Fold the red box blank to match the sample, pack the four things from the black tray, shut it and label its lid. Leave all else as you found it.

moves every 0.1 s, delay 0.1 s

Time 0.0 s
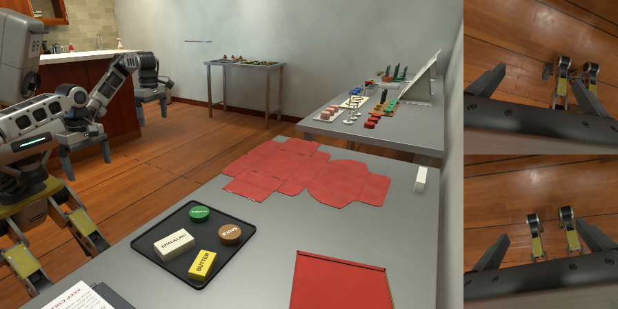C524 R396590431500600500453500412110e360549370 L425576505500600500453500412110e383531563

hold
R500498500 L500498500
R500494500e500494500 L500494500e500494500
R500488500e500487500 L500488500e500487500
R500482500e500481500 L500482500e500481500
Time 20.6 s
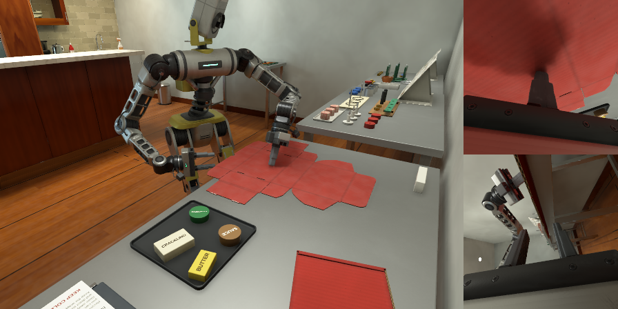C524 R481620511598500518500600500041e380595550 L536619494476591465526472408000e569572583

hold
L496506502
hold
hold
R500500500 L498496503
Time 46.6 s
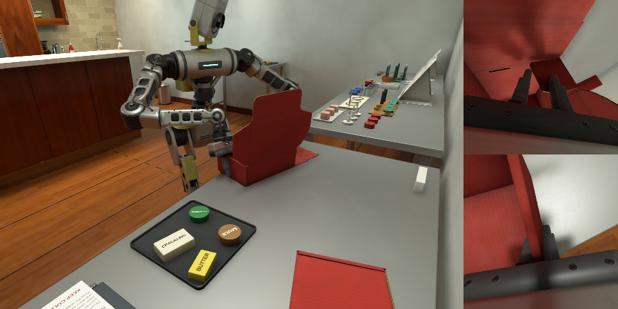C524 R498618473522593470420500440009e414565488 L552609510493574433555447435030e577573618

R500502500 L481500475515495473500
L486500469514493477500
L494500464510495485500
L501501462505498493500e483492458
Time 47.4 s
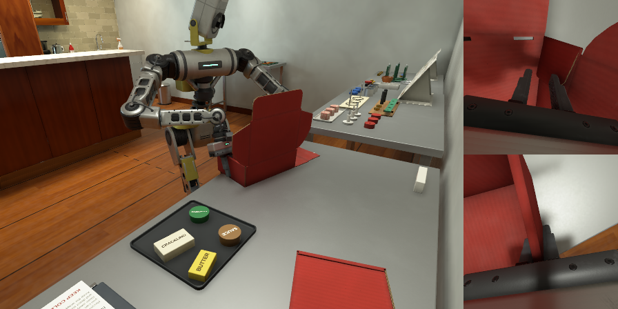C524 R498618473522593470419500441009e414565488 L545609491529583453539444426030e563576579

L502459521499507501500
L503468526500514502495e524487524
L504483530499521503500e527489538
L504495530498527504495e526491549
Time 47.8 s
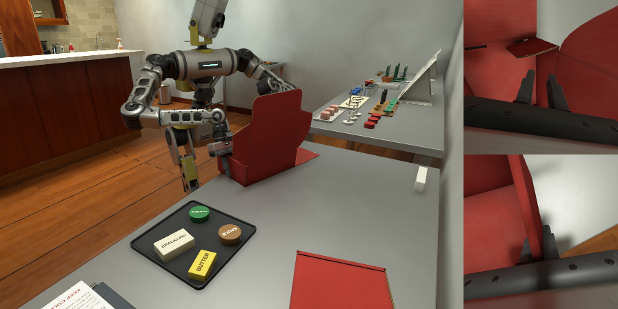C524 R498618473522593470420500441009e414565488 L546593500521583448529444423022e570572584

L504501531498529504500e523490554
L504501531498530504495
L503501532498530504500
L504501533499530504496
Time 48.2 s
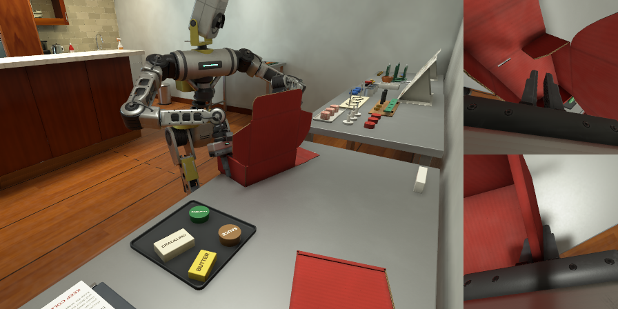C524 R498618473522593470420500441009e414565488 L547593513493581442498442418012e580567606

L504501533499530504500
L504501533498530504495
L503502534498530504500
L501503536498528504500
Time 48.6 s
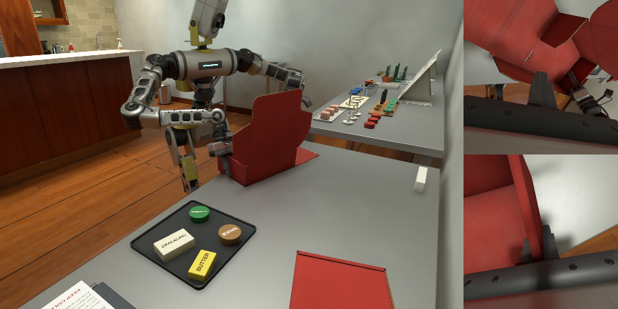C524 R498618473522593470420500441009e414565488 L549593528464579450467439428000e583559624

L490509538499520503500
L478518538500510501500
L477529520500504500500
L485535498
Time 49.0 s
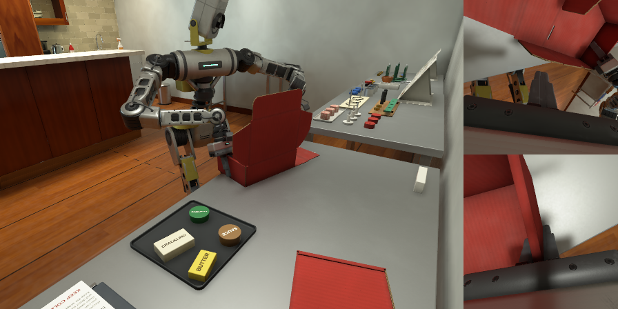C524 R498618473522593470420500441009e414565488 L544599543451577459453437438000e583554636

L501525480
L515509473
L520500468500500500500
L515499465
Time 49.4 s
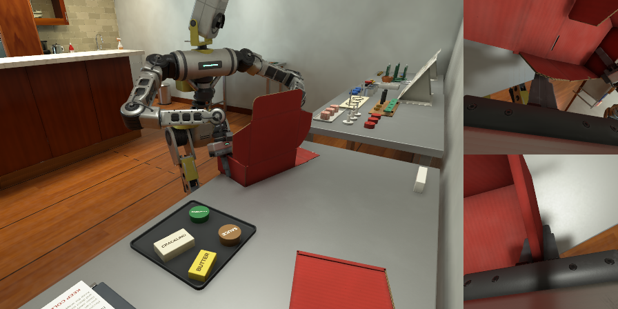C524 R498618473522593470419500441009e414565488 L545607535450577459453437439000e581561630

L506499462
L496499462
R502502501 L486499466
L478500471
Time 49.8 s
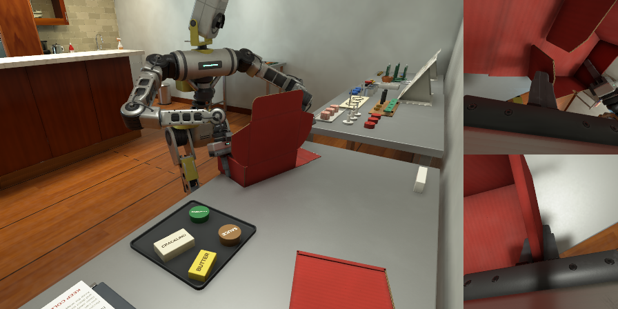C524 R498618473521593470419500442009e414565488 L546607519450576459453437439000e580568615

L470500479e494506476
R501502501 L464500487
L462500498
L464501507
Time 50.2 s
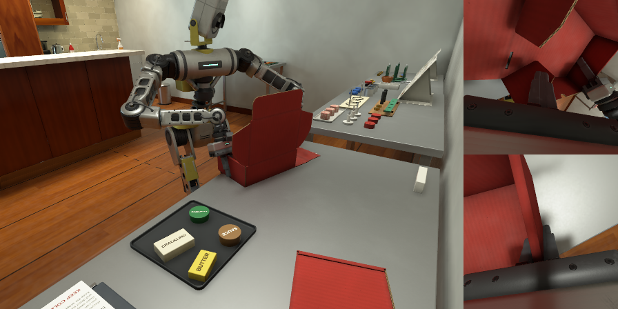C524 R498618473522593470420500441009e414565488 L533606512450577459453437439000e578571604

L476501508
L492498503
L511482497
L527464494499501501500
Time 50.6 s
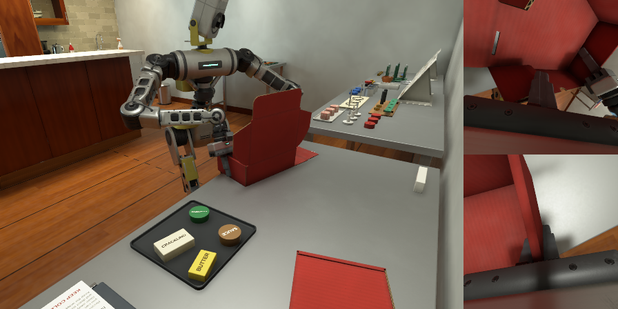C524 R498618473522593471421500439009e414565488 L526606514451577459453437439000e576573604

L541466501496503502500
L549480513492505504500
L553494522489506506500
L553502525488507506500
